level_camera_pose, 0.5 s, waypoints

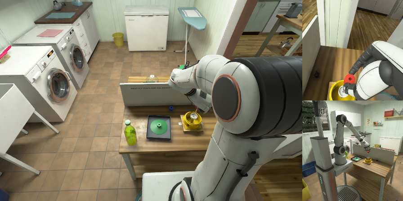R 285 609 517, 11 94 32, 95 0 -32, 13, tips 22 40 177, 22 87 178, 9 63 93, -14 60 83, -31 58 75. Base. Camera 827, 0 74 67, 100 0 0
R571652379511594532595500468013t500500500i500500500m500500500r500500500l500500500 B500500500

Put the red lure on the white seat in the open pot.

R571668379511594532595500468000t500507498i501493498l501500500
